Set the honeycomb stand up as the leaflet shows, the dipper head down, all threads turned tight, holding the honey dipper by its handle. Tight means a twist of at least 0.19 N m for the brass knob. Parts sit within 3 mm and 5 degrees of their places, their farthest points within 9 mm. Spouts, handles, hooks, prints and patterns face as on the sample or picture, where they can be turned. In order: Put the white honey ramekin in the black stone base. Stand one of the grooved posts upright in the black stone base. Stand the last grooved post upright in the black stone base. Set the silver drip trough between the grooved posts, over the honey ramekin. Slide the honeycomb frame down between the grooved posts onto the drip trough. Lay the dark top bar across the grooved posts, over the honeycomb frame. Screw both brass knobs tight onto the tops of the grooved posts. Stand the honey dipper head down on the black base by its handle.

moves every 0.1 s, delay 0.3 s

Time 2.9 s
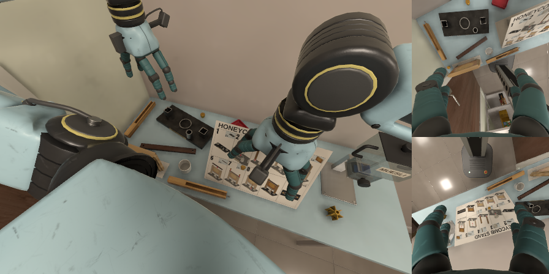C557 R530579286500600500424500565112t519434631i519566631m481566631r481434631e596536248 L465570342500600500576500435112t519566631i519434631m481434631r481566631e402521299

L508565489t500489500i500511500m500511500r500489500
L509571487501499500500t500489500i500511500m500511500r500489500
L510572486t500489500i500511500m500511500r500489500
L510573486501498499500t500495500i500511500m500511500r500489500
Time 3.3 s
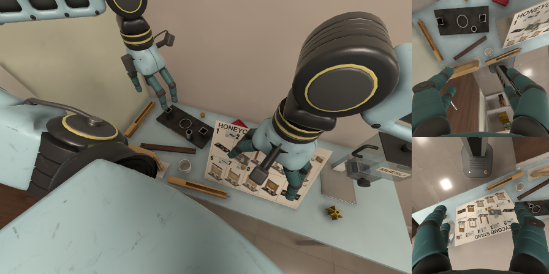C557 R530579286500600500424500565112t519434631i519566631m481566631r481434631e596536248 L467586340500600499577500436084t519549631i519449631m481449631r481551631e402522301

L510573486t500496500i500504500m500504500r500496500
L510574486t500496500i500504500m500504500r500496500
L510574487500499500500t500495499i500506499m500506499r500494499
L510574487t500485498i500523496m500523496r500477496
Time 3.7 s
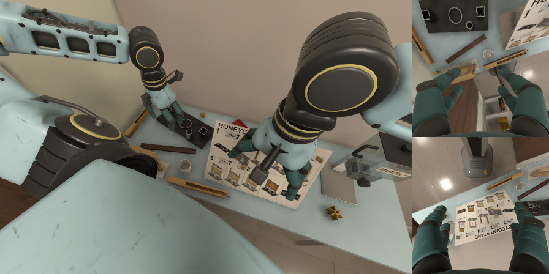C557 R530579286500600500424500565112t519434631i519566631m481566631r481434631e596536248 L470610337499600500578500437063t519540631i519461631m481461631r481539631e405525310

L510574487501498500500t500494499i500509499m500509499r500491499
L509574487501498499500t500503500i500496500m500496500r500504500
L508574488t500508501
L507573488
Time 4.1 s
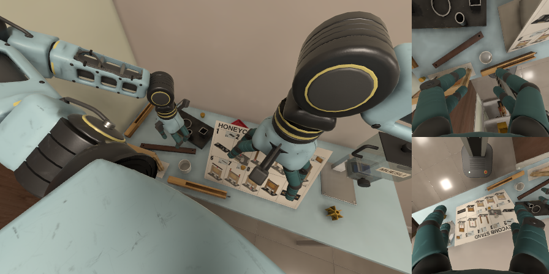C557 R530579286500600500424500565112t519434631i519566631m481566631r481434631e596536248 L472630334499600499578500438041t519530630i519472630m481472630r481528630e407535319

L506567490501499500500
L504558493
L502543496
L501530497501499500500
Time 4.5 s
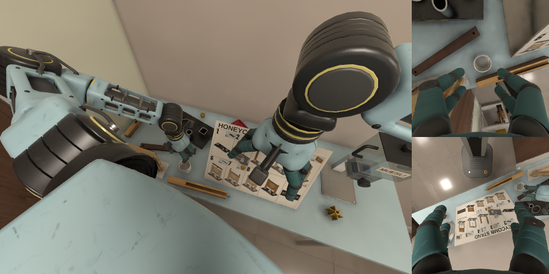C557 R530579286500600500424500565112t519434631i519566631m481566631r481434631e596536248 L475657330500600499579499439055t519536631i519465631m481465631r481535631e411561325

L500516498
L500507498
hold
hold
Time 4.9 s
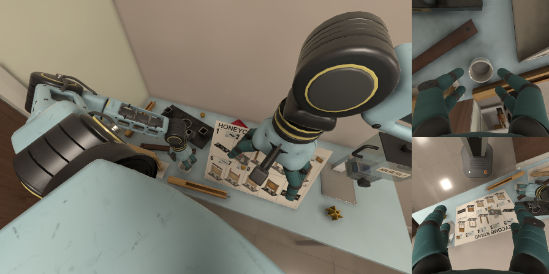C557 R530579286500600500424500565112t519434631i519566631m481566631r481434631e596536248 L476668330500600500580500440056t519536631i519464631m481464631r481536631e413569324

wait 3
L500499498
hold
hold
L500506498
L501514498
L501521498
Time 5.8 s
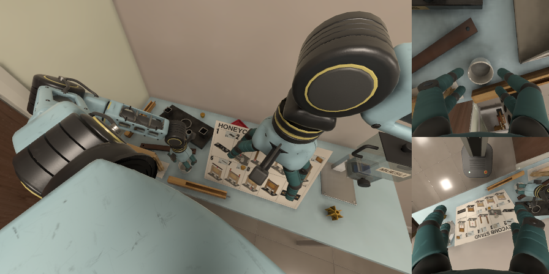C557 R530579286500600500424500565112t519434631i519566631m481566631r481434631e596536248 L476669329500600500580500440056t519536631i519464631m481464631r481536631e413571324

L501525498
L500522499
L500517499
L500510499
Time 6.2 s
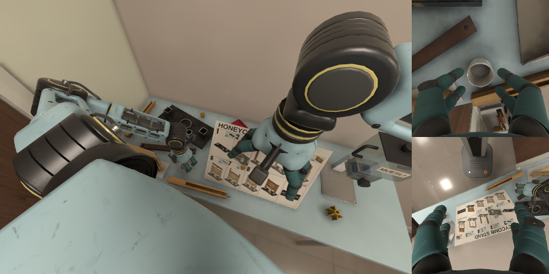C557 R530579286500600500424500565112t519434631i519566631m481566631r481434631e596536248 L476674329500600500580500440056t519536631i519464631m481464631r481536631e414575323

hold
hold
hold
hold
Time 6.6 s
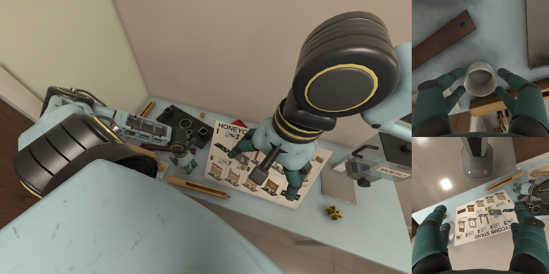C557 R530579286500600500424500565112t519434631i519566631m481566631r481434631e596536248 L476679329500600500580500440056t519536631i519464631m481464631r481536631e415578323

Lt500495500i500505500m500505500r500495500
hold
Lt500495500
Lt500495500i500505500m500505500r500495500
Lt500495500i500505500m500505500r500495500
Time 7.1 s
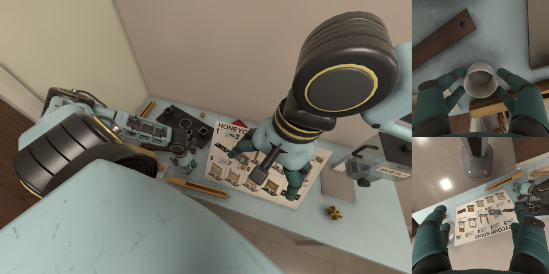C557 R530579286500600500424500565112t519434631i519566631m481566631r481434631e596536248 L476680329500600500580500440050t519533631i519467631m481467631r481533631e415578322

Lt500495500
Lt500497500i500504500m500504500r500496500
Lt500491498i500514497m500514497r500487497
Lt500485495i500523493m500523493r500478493
Lt500483495i500526492m500525492r500476492
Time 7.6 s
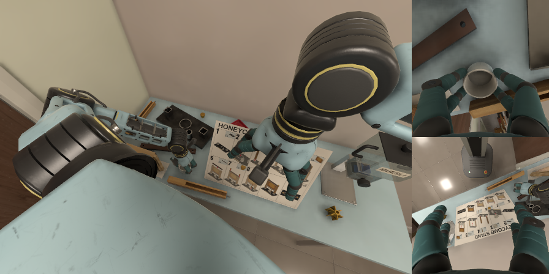C557 R530579286500600500424500565112t519434631i519566631m481566631r481434631e596536248 L476680329500600500580500440043t519529631i519470631m481470631r481529631e415578323

hold
Lt500485496
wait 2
L501493499
L501485499
L501472503500501500500
L502461509
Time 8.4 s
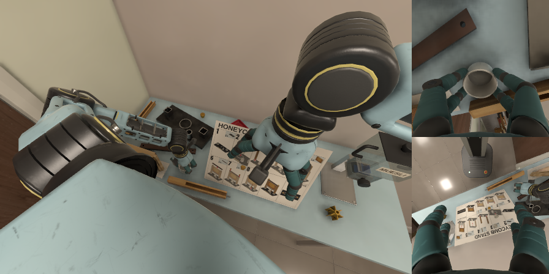C557 R530579286500600500424500565112t519434631i519566631m481566631r481434631e596536248 L476680329500600500580500440040t519527631i519471631m481472631r481527630e415578322

L505455518500503500500
L506456525500503500500
L507461527500504500500
L506468524
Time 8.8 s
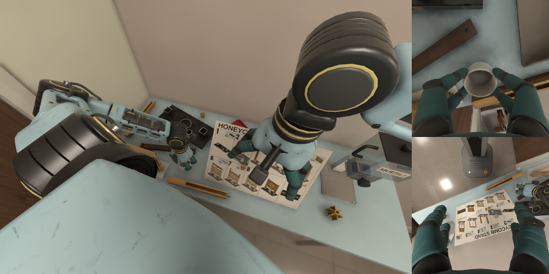C557 R530579286500600500424500565112t519434631i519566631m481566631r481434631e596536248 L477671331500600500580500440039t520527630i519472631m481472631r481527630e414574324

L505476517
L503484511500502500500
L501490505
L500495502
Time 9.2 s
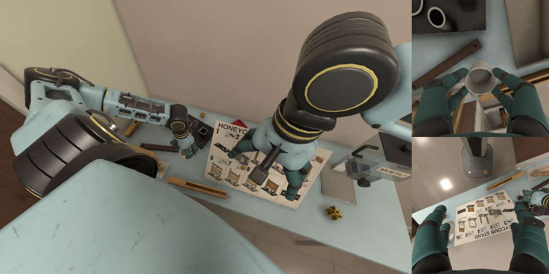C557 R530579286500600500424500565112t519434631i519566631m481566631r481434631e595536248 L479658340500600500577500437039t520527630i519472631m481472631r481527630e413566326

hold
hold
hold
hold
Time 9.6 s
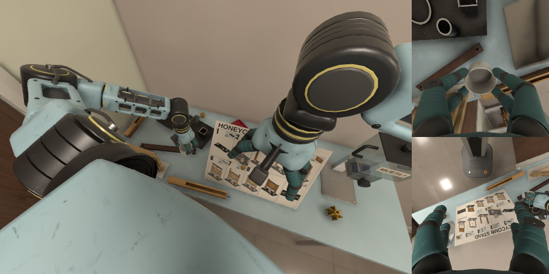C557 R530579286500600500424500565112t519434631i519566631m481566631r481434631e596536248 L479656342500600500576500436039t520527630i519472631m481472631r481527630e413565326

B503502501
B511507504
B522514508
B533521512
B541526514
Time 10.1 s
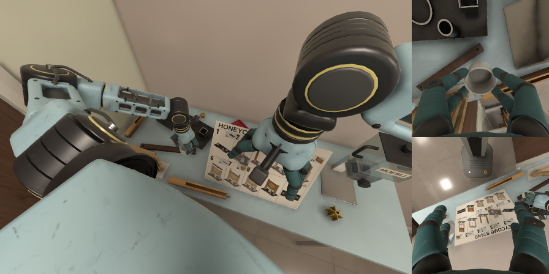C557 R530579286500600500424500565112t519434631i519566631m481566631r481434631e596536248 L479656342500600500576500436039t520527630i519472631m481472631r481527630e413565326

B546530516
B548531517
B547530517
B542527515
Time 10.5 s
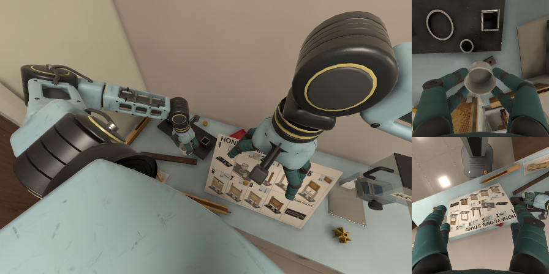C557 R530579286500600500424500565112t519434631i519566631m481566631r481434631e595536248 L479656342500600500576500436039t520527630i519472631m481472631r481527630e413565326

Lt499486496i501524492m501524492r501477493 B534522513
Li501524492m501524492r501477493 B524516509
Li501524492m501524492r501477493 B513508505
Li501524492m501524492r501477493
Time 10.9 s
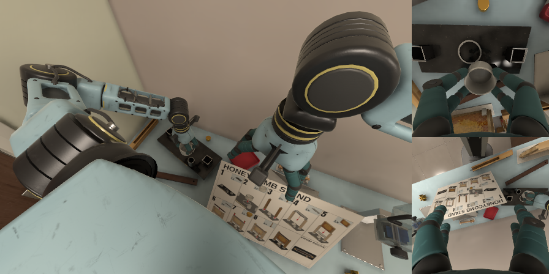C557 R530579285500600499424500565112t519434631i519566631m481566631r481434631e595535246 L479656341500600499576499436039t520527630i519472631m481472631r481527630e413565324

Li501524492m501524492r501477493
Li501524492m501525492r501477493
Li501524492m501525492r501477493
Li501524492m501524492r502477493
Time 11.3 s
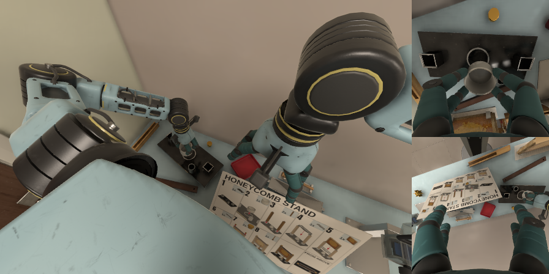C557 R530579284500600500424500565112t519434631i519566631m481566631r481434631e596535247 L479656341500600500576500436039t519527630i519472631m481472631r481527630e413565325

Li502524492m502524492r502477493
Li502524492m502524492r502477493
Li502524492m502524492r502477493
Li502524492m502525492r502477493
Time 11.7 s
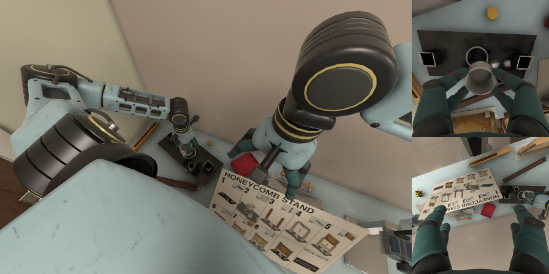C557 R530579286500600500424500565112t519434631i519566631m481566631r481434631e595536248 L479656342500600500576500436039t519527630i519472631m481472631r481527630e413565326

Li502524492m502525492r502477493
Li502524492m502524492r502477493
Li502524492m502524492r502477493
Li502525492m502525492r502477493
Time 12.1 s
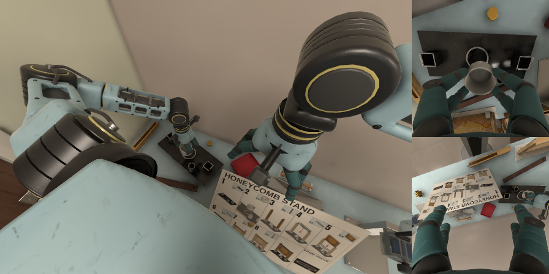C557 R530579285500600500424500565112t519434631i519566631m481566631r481434631e596536248 L479656342500600500576500436039t519527630i519472631m481472631r481527630e413565326

L500500499i502525492m502525492r502477493
L501505502i502524492m502525492r502477493
L502513506500501500500i502524492m502524492r502477493
L503522511500502500500i502524492m502524492r502477493
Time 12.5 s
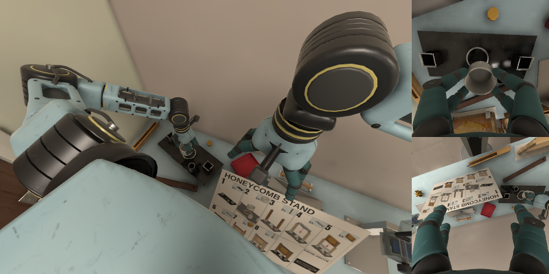C557 R530579286500600500424500565112t519434631i519566631m481566631r481434631e596536248 L479656342500600500576500436039t519527630i519472631m481472631r481527630e413565326

L504528513500502500500i502525492m502525492r502477493
L503527511501502500500i502525492m502525492r502477493
L502521506i502525492m502525492r502477493
L500512501501501500500i502525492m502525492r502477493
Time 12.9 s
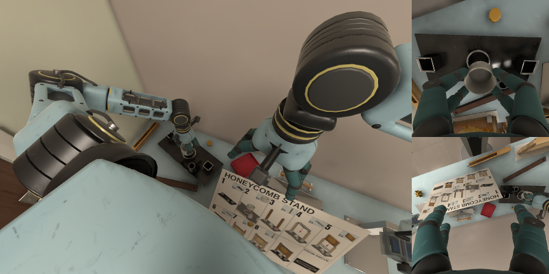C557 R530579286500600500424500565112t519434631i519566631m481566631r481434631e596536248 L480662345500600499576500434039t519527630i519472631m481472631r481527630e415571326

Li502525492m502525492r502477493
L500501498i502525492m502525492r502477493
Li502525492m502525492r502477493
Li502525492m502525492r502477493
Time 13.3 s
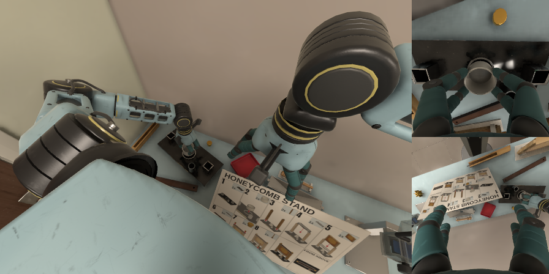C557 R530579285500600500424500565112t519434631i519566631m481566631r481434631e595536248 L480667347500600500575500434039t519527630i519472631m481472631r481527630e417575325

Li502525492m502525492r502477493
Li502525492m502525492r502477493
L500501498i502525492m502525492r502477493
L500503497501500500500t498486497i502525492m502525492r503477493
L500506497i503525492m503525492r503477493
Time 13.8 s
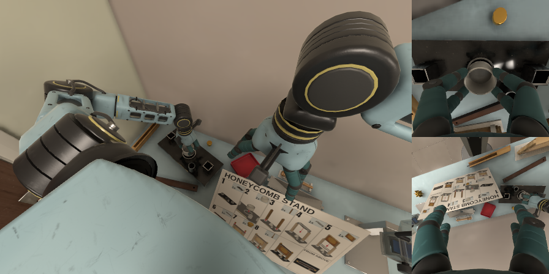C557 R530579286500600500424500565112t519434631i519566631m481566631r481434631e595536248 L480668347500600500575500433039t519527630i519472631m481472631r481527630e417575326

L500508498i503525492m503524492r503477493
L500508499i503524492m503524492r503477493
L500508499i503524492m503524492r503477493
L500507498i503524492m503524492r503477493
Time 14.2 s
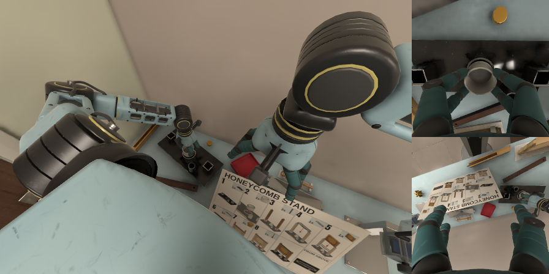C557 R530579286500600500424500565112t519434631i519566631m481566631r481434631e596536248 L480669347500600501575500433039t519528631i519472631m481472631r481528630e417576325

L500506498i503524492m503524492r503477493
L500504498i503524492m503524492r503477493
L500502499i503524492m503525492r503477493
Li503524492m503525492r503477493
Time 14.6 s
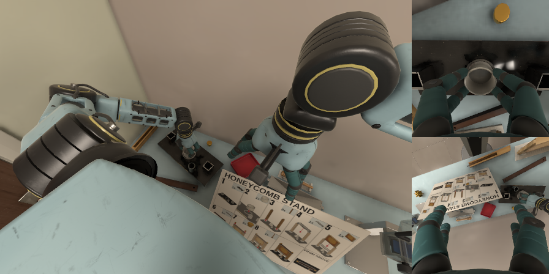C557 R530579286500600500424500565112t519434631i519566631m481566631r481434631e595536248 L480672347500600501575500433039t519528631i519472631m481472631r481528630e418577325

Li503524492m503524492r503477493
Li503524492m503524492r503477493
Li503524492m503525492r503477493
Lt499489497i502518494m502519494r502482495
Lt500496499i501506499m501506499r501494499
L500499498t500501500i500499500m500499500r500501500
Lt500503500i500497500m500497500r500503500
Lt500505500i500495500m500495500r500505500
Lt500508500i500493500m500493500r500508500
L500499499
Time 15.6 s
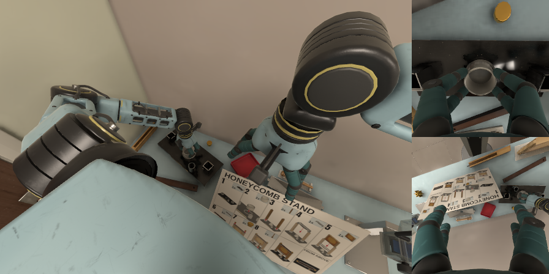C557 R530579286500600500424500565112t519434631i519566631m481566631r481434631e595536248 L480673347500600501575500433042t519529631i519470631m481470631r481529631e418578325

Lt500503500i500497500m500497500r500504500
hold
L500498499
L500490499
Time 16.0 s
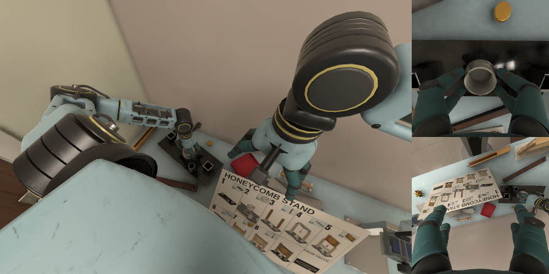C557 R530579286500600500424500565112t519434631i519566631m481566631r481434631e595536248 L480673347500600501575500433056t519537631i519464631m481464631r481536631e418578325

L499480499
L495465501500499501500
L487455504500497502500
L472459511499495504500
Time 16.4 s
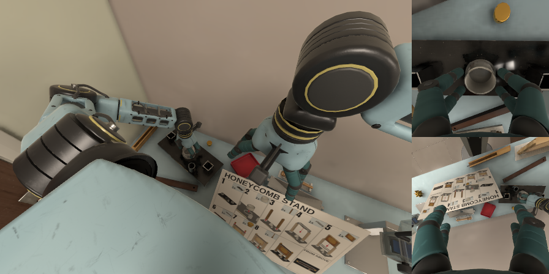C557 R530579286500600500424500565112t519434631i519566631m481566631r481434631e595536248 L480671347500600501575500433056t519537631i519464631m481464631r481537631e418578325

L456471518498494506500
L444485524497494507500
L437495528497493507500
L434501529498493507500
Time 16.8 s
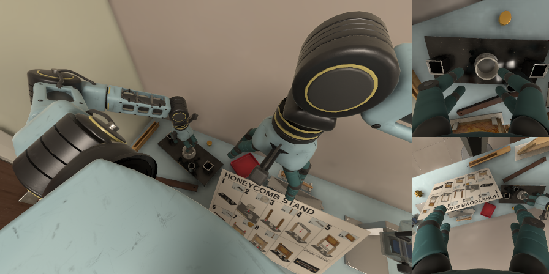C557 R530579286500600500424500565112t519434631i519566631m481566631r481434631e595536248 L473658350497600500577503437056t519537631i519464631m481464631r481537631e413565326

L433503530498493507500
L432504529498493507500
L433505529498493507500
L434509529498492507500
